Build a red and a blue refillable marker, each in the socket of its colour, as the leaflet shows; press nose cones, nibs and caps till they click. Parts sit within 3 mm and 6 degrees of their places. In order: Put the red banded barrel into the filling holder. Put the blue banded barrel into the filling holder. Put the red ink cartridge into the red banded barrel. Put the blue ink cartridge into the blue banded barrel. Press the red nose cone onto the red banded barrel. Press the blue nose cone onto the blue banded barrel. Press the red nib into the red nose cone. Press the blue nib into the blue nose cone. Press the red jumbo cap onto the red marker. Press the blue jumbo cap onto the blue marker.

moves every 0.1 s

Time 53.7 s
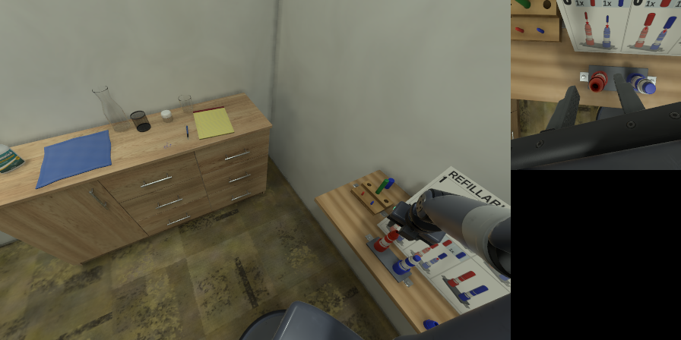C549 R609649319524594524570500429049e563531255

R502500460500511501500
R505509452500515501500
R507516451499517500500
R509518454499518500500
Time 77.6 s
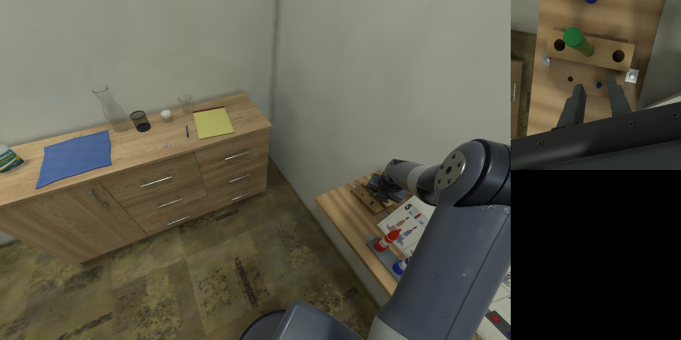C549 R616669362521594527579500439031e577555291

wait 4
R500499498
hold
hold
hold
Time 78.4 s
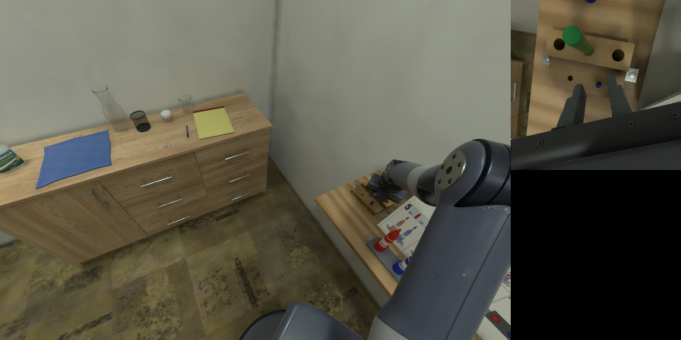C549 R616669362521594527579500439031e577555291

R500503499
R501509499
R501515499
R500518499
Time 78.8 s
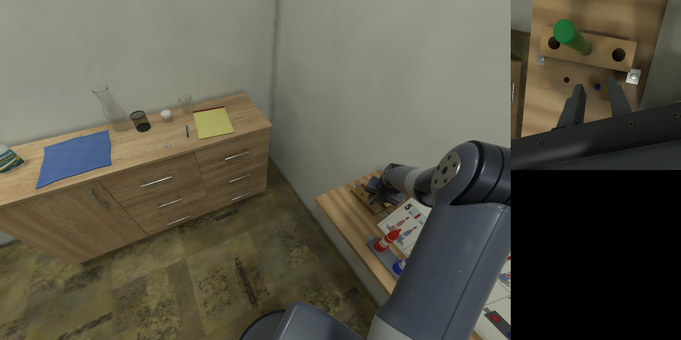C549 R616673362521594527579500439031e578557293

R500515500
R500510499
R500504499
hold
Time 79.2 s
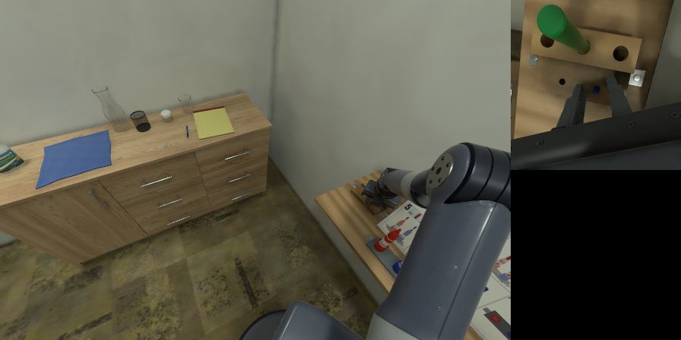C549 R616678362521594527579500439031e579560295

hold
R500499499500500499470
hold
hold
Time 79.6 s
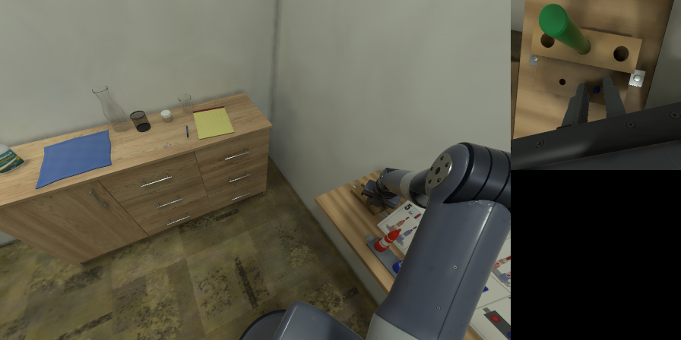C549 R616678362522594527579499439017e579560295

hold
hold
hold
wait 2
R500493499
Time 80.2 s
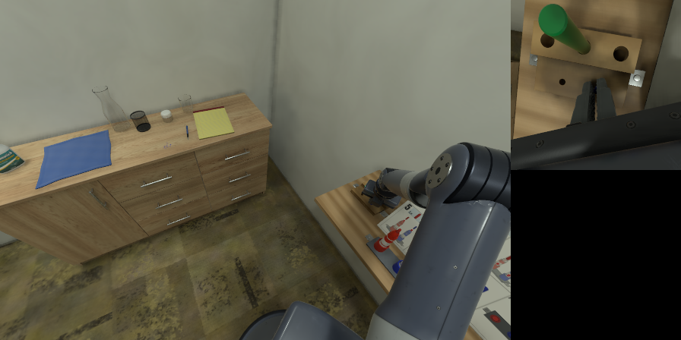C549 R616678362522594527579499439007e579560295

R500487497
R499480491
R499476482500502500500
R499473471500504501500
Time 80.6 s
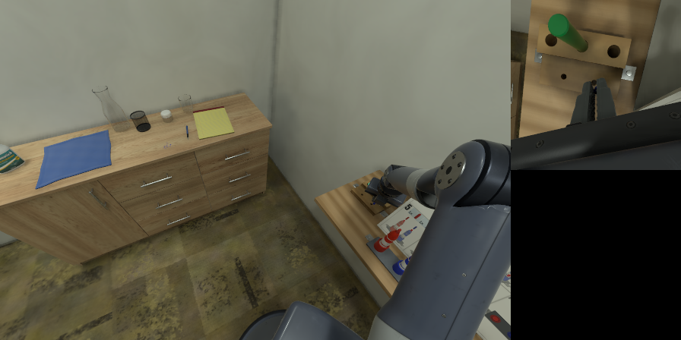C549 R616671358522594527578499438007e577554290

R500472462500505501500
R502472457500506500500
R503473456499507500500
R503474456499507500500
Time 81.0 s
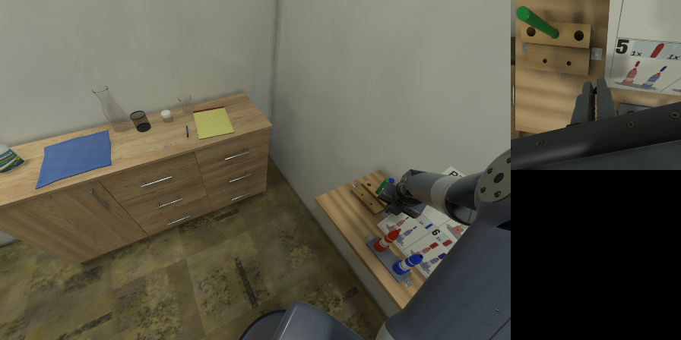C549 R617659341524594525573500431007e573542276

R503474455500507500500
R502476454500507500500
R501478454499507500500
R499482453499507500500
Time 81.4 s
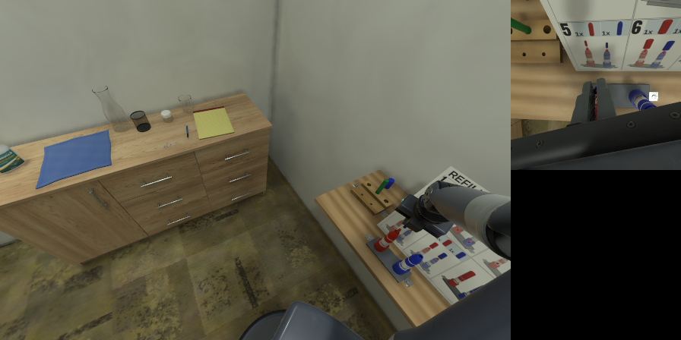C549 R617648322526594523565500424007e567533260

R497486452499506500500
R495491454500505500500
R493496460500504500500
R494499472499503500500
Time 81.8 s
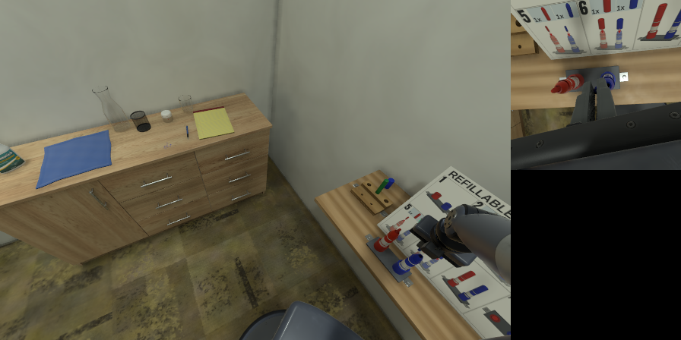C549 R615644303528594521559500419007e560528246

R497500484499502500500
R499501493
R500500498
hold
hold
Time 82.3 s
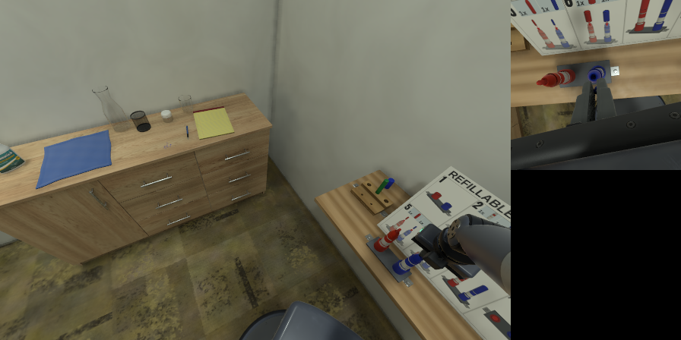C549 R614644298528594519557499418007e558528243

hold
hold
R500500500
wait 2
R504501504
R507502507
R507502507
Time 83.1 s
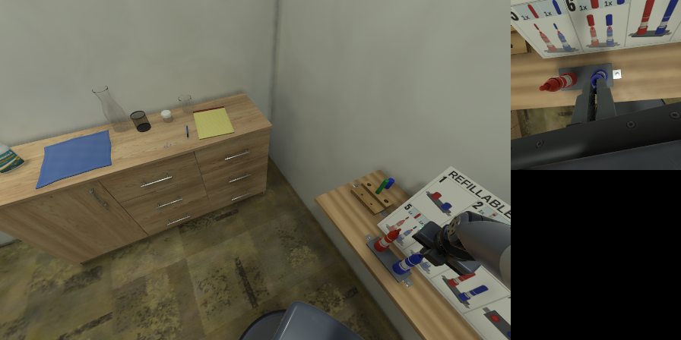C549 R616645301528594519557499418007e560528245

R505503505
R503503502
R502504500
R500503499
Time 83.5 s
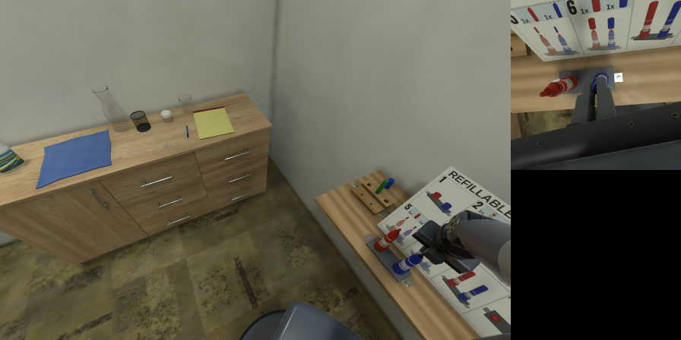C549 R617647302528594519557499418007e562529247

R500503499
R500503500
R500503500
R500502500
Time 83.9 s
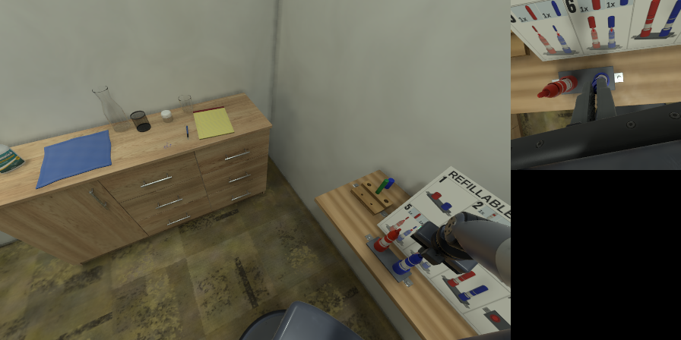C549 R617648302528594519558499418007e563529248

hold
R500500499
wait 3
R500503499
R500506499
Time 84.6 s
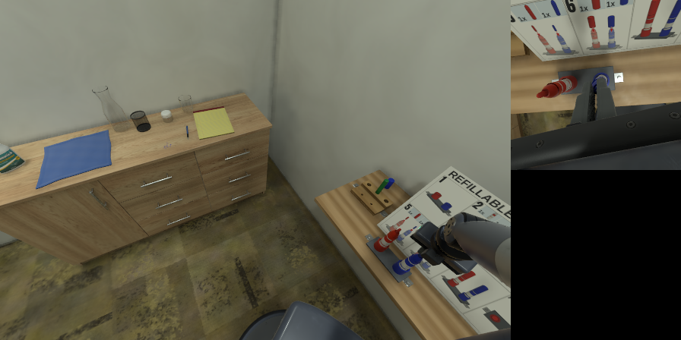C549 R617648302529594519558500418007e563530249

R500507500
R500507500
R500509499
R500510499
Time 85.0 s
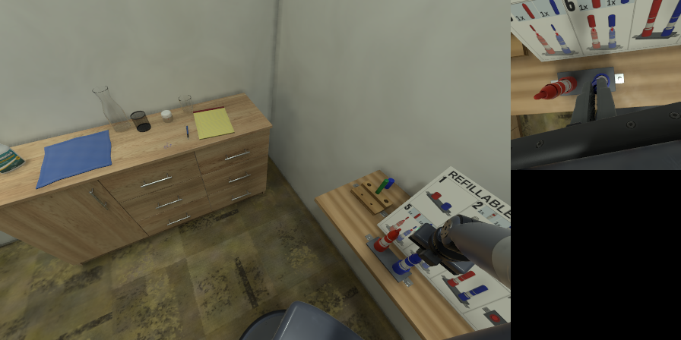C549 R618650302529594520558500418007e564530250

R499510499
hold
R499505498
R499500498
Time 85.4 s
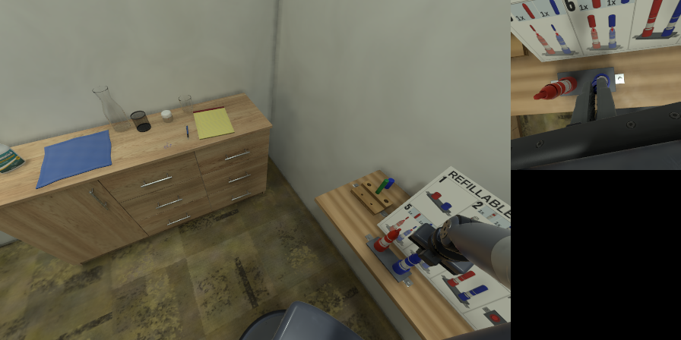C549 R617650302529593520558499418007e564530250

R500496499
R500493499
R500494499
hold
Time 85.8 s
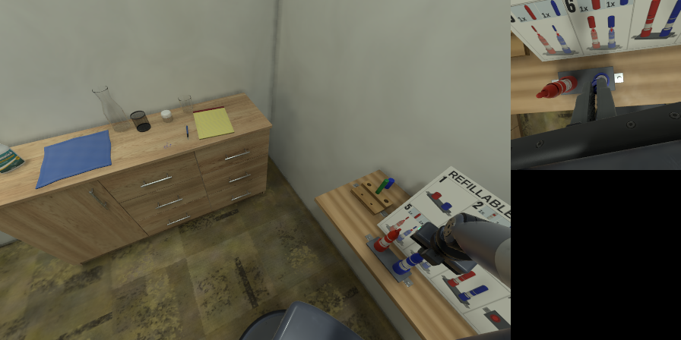C549 R617648302529594520558500418007e563529248

hold
R500502499
R500504499
R500505500
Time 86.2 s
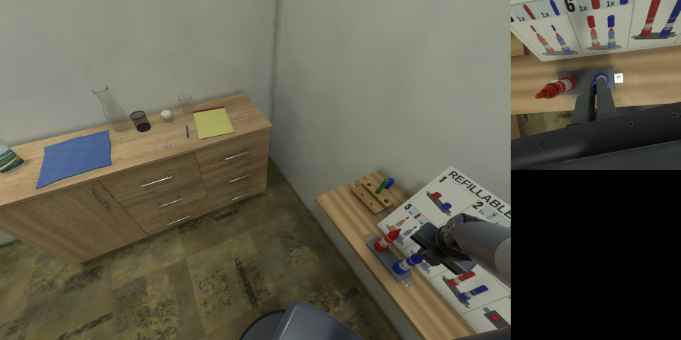C549 R617649301529594520558500418007e563530249

R500503500
hold
R499500499
hold
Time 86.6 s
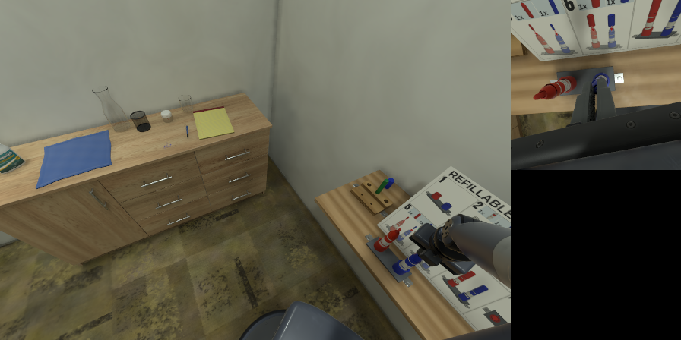C549 R617650302529594520557499418007e564530250

hold
hold
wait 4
R500500499500500500515
hold
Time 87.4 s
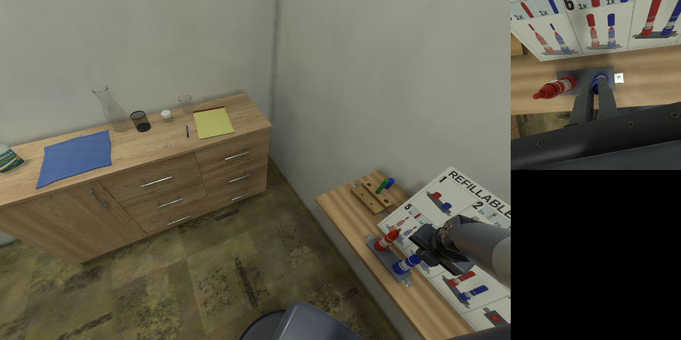C549 R617650301529594520558499418015e564530250

hold
hold
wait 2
R500493499
R500485498
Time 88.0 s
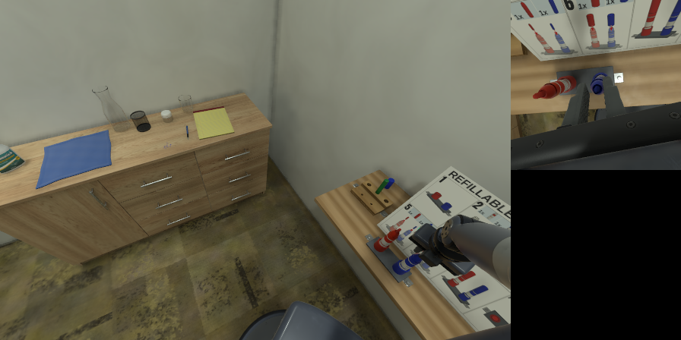C549 R617650301529594519558499418022e563530249

R502480493500502501500
R506482485500504501529
R513490470500508500500
R518501457500512500500
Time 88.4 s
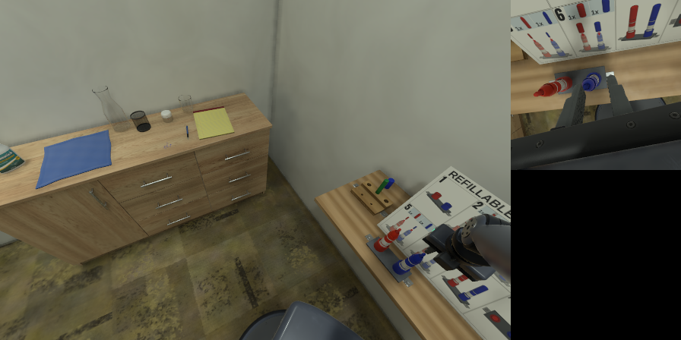C549 R619642297529594518554500416032e559528242

R520512451500515501500
R520519451499517501500
R519524452499518500500
R518527454499518500500
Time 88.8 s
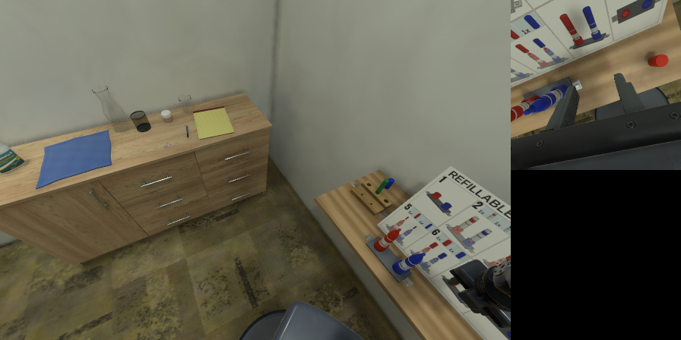C549 R629649274532594510530500405051e563528241

R518529454499518501500
R518530455499517501500
R517528457499515500500
R515525461499512500500
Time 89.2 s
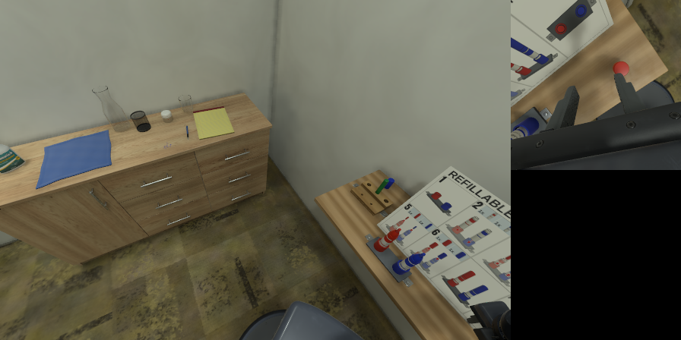C549 R636662254532595502506500400051e578532241

R511516472500508500500
R507508484500504500500
R503503493
hold
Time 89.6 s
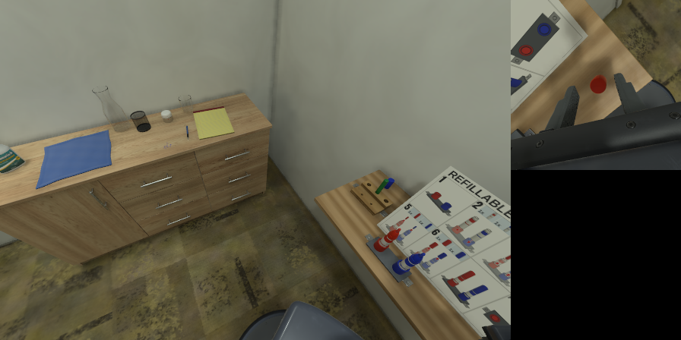C549 R639667246531595500498500400051e585535239

hold
hold
hold
hold
R500500501
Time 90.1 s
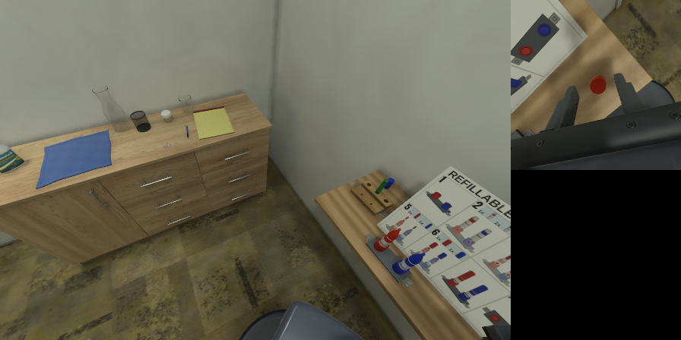C549 R640667246532595499498500400051e585535239

hold
hold
hold
R500506499
R500513499
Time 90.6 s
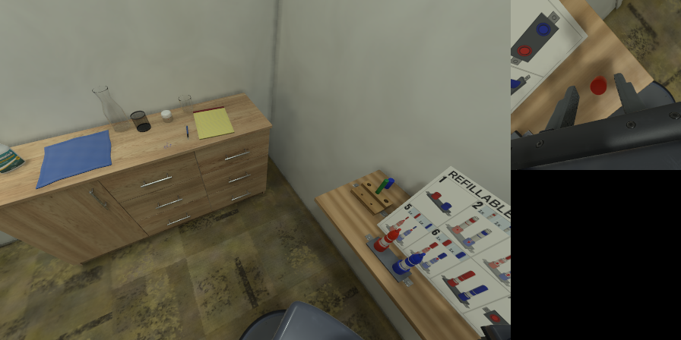C549 R640669246532595499498500400051e586535240

R500520499
R500522499
R500519500
R500513500
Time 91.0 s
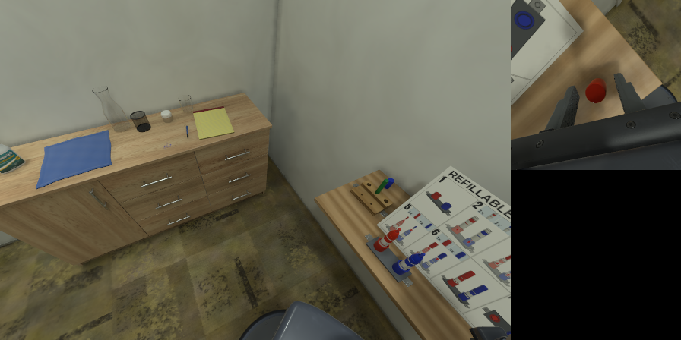C549 R640677246531595499498500400051e595540241

R500507500
hold
hold
R499499500500500499460
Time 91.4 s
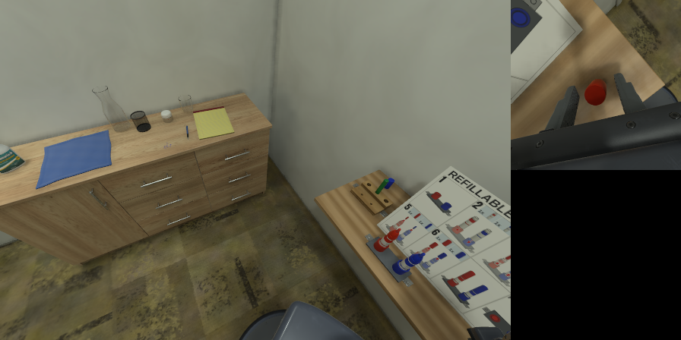C549 R640679246532595499498500400050e597542242

R499499500500500499460
R500499500500500500460
R500500500500500500463
hold
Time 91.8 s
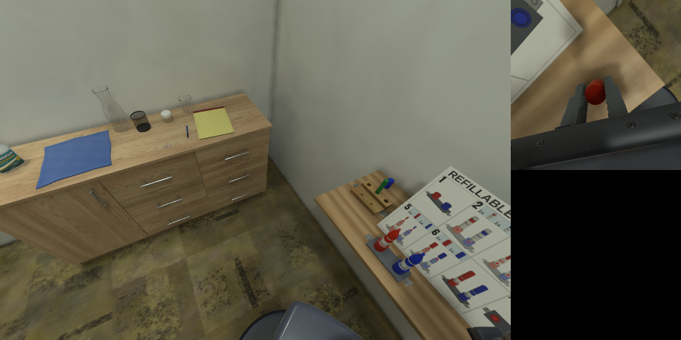C549 R640678246532595500498500400024e597542242

hold
hold
hold
R499495500
R497489502499499500500
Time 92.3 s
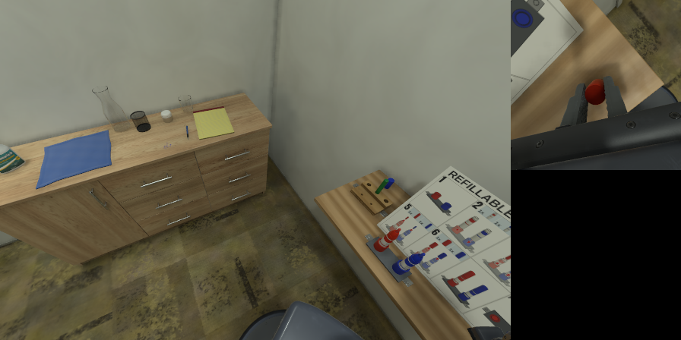C549 R640678246532595499498500400024e596541242

R491482512500496500500
R484477522500493500500
R478474530500490500500
R474474535500488501500
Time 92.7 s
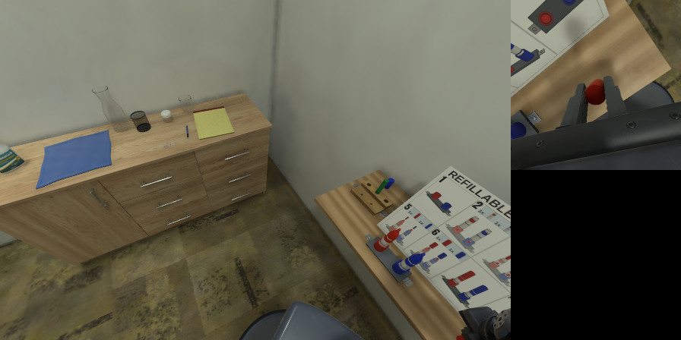C549 R634668255532595502508499400024e583534244

R473475537500487501500
R474475538501485500500
R475475538501484500500
R476475539501484501500
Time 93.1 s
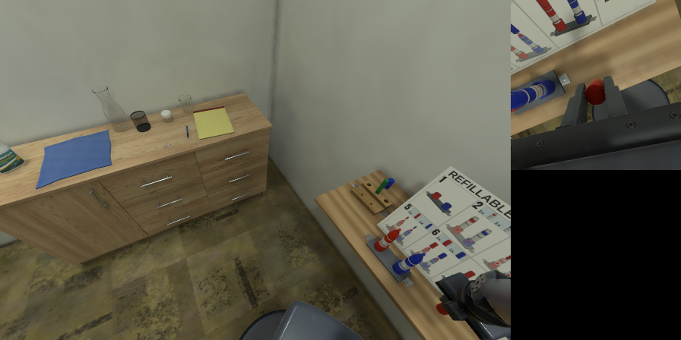C549 R621655273531595509532499405024e566529243

R477475541501484501500
R478475542500484501500
R480476543500484500500
R482477544501485500500
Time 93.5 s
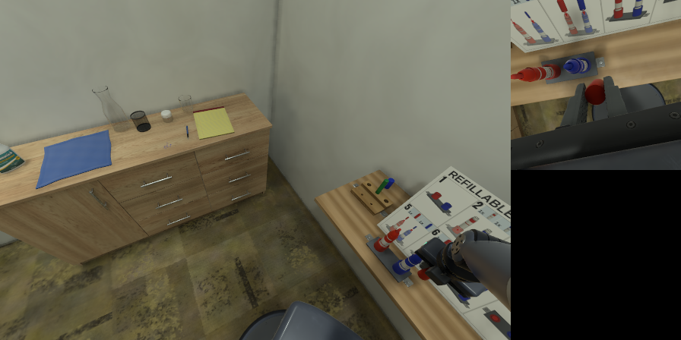C549 R612645292528595516553499415024e556527240

R485479546501486501500
R489482548500486501500
R494488546500488500500
R498494541501491500500
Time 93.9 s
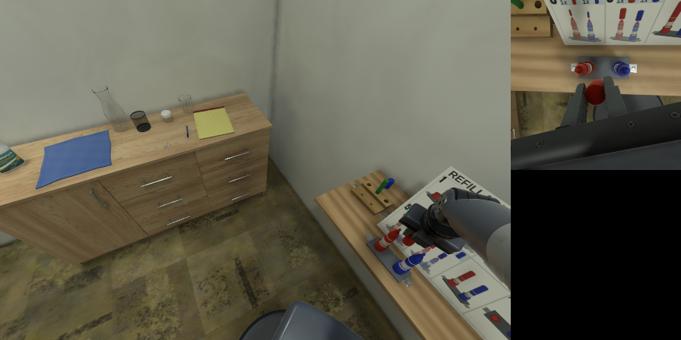C549 R607638311524595521568499427024e556528244

R500498529501494501500
R501500517
R502500507
hold
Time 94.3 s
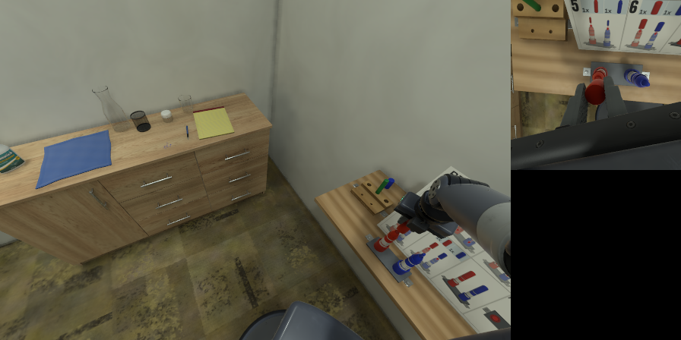C549 R607638318522595522571500430024e559529249

hold
R500499499
R500500500
R501502502
R503504503
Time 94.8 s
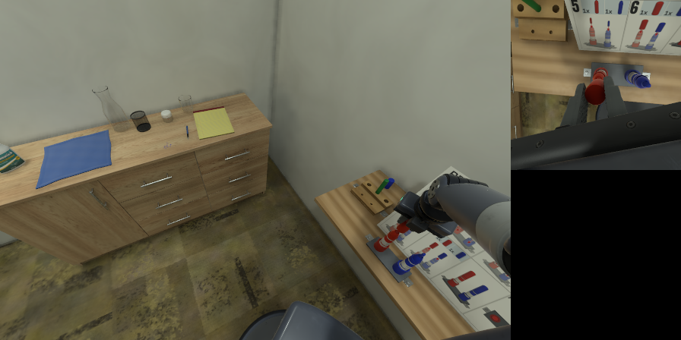C549 R608639319522595522571500429024e559529250

R503507504
R503509503
R502512501500499499500
R501513500
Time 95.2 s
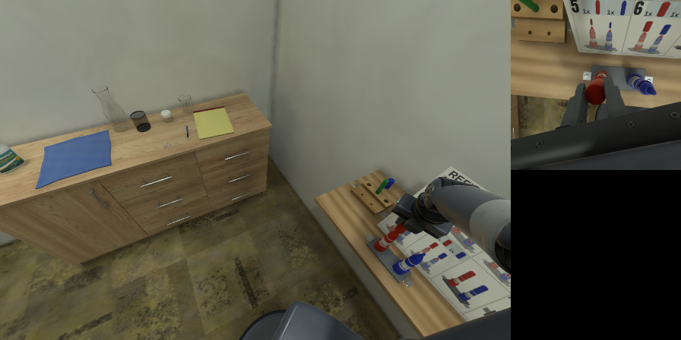C549 R609642320523595522571499430024e561530253

R500512499
R500510499
R500507499
R500505499
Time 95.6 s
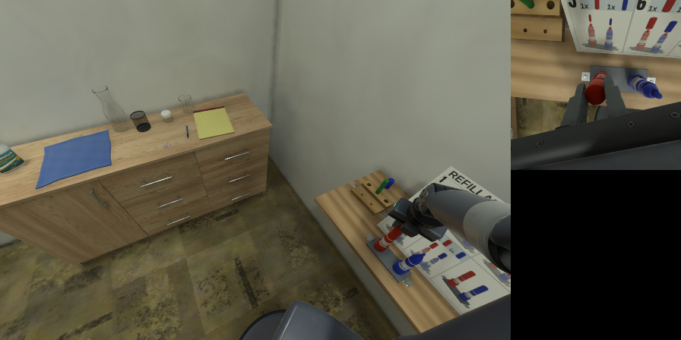C549 R609647320523595522571499430024e563531256

R500505499
R500504500
R500502500
hold
R500500499
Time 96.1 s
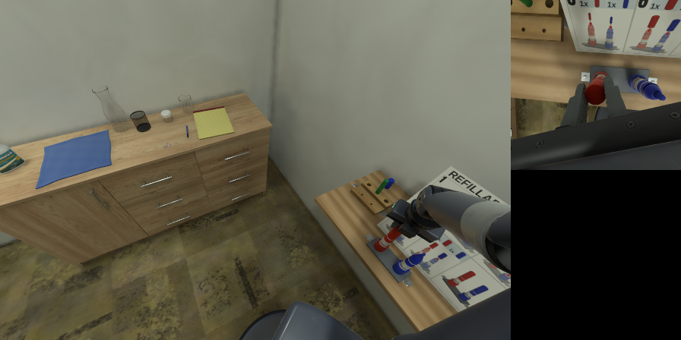C549 R609649320523595523572499430024e564532257

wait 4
R500499498
hold
hold
hold
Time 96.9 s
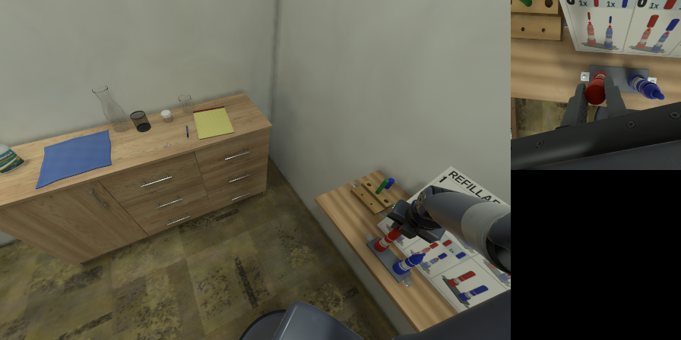C549 R609649320523595523572499430024e564532257

R500503500
R500506499
R500507499
R500506499
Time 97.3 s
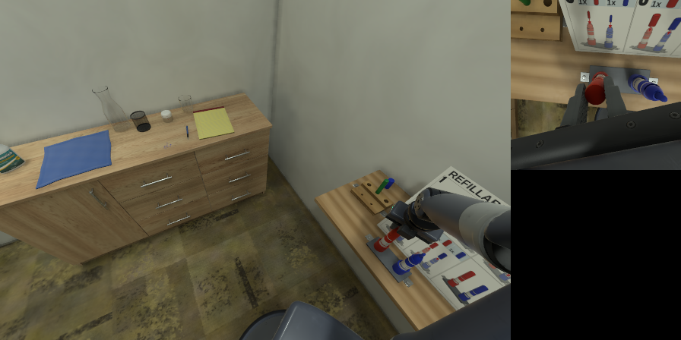C549 R609651320523595523572499430024e565532258

R500508499
R500509499
R500510499
R500509499
R500505499
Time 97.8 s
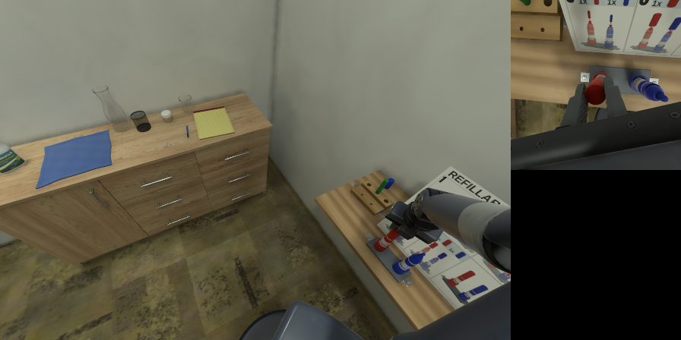C549 R609651320523595523572499430024e565532259

R500500499
R500497499
R501494499
hold
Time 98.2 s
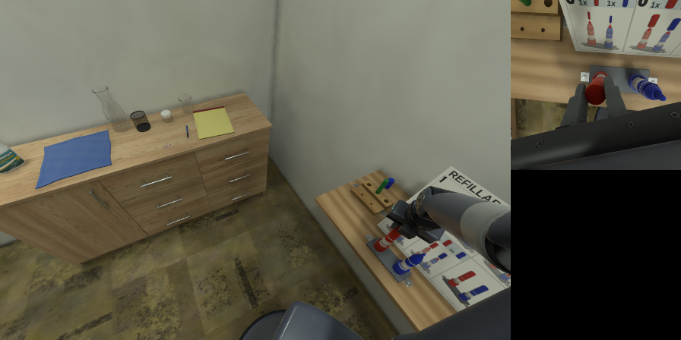C549 R609649320523595523572499430024e564532257

R500497499
hold
hold
R500502499
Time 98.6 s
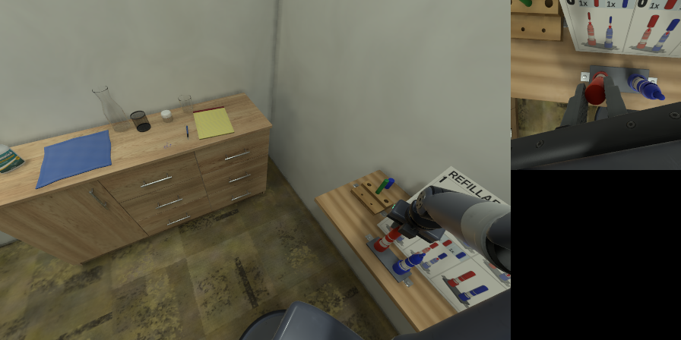C549 R609649320523595523572499430024e564532257

R500505499
R500505499
R500503499
R500501499
hold
